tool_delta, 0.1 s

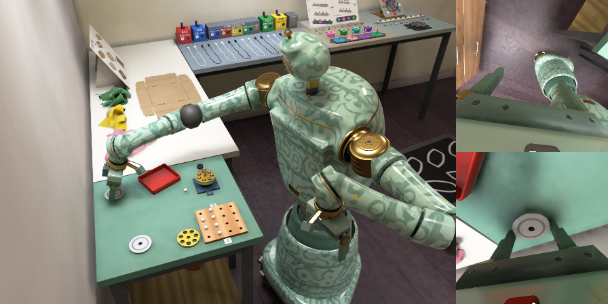R -456 905 1015, -31 95 -4, 11 0 -99, 71. L 232 789 662, 8 100 4, -50 0 87, 110. Base. Camera 924, -2 59 81, 100 4 0

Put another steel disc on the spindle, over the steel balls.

R501502468502500505490 L500500500
